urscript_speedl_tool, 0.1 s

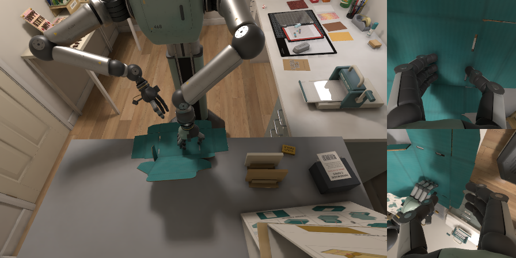R -241 754 626, 43 78 -45, -13 54 83, 54, tips 0 -37 145, 23 36 146, 0 36 146, -23 36 146. L -100 826 486, -1 100 1, 100 1 4, 55, tips 0 37 145, 23 -35 146, 0 -36 147, -23 -35 146. Base. Camera 1666, -9 82 56, 99 11 0

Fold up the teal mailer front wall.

speedl(in_tool([0.027, 0.129, 0.120, 0.17, 0.01, -0.21]), a=5) # right
rq_move(145) # right
set_thumb([0.000, 0.000, 0.000]) # right
set_index([0.000, 0.000, 0.000]) # right
set_middle([0.000, 0.000, 0.000]) # right
set_ring([0.000, 0.000, 0.000]) # right
speedl(in_tool([0.000, 0.000, 0.000, 0.00, 0.00, 0.00]), a=5) # left
rq_move(142) # left
set_thumb([0.000, 0.000, 0.000]) # left
set_index([0.000, 0.000, 0.000]) # left
set_middle([0.000, 0.000, 0.000]) # left
set_ring([0.000, 0.000, 0.000]) # left
set_base([0.000, 0.000, 0.00])
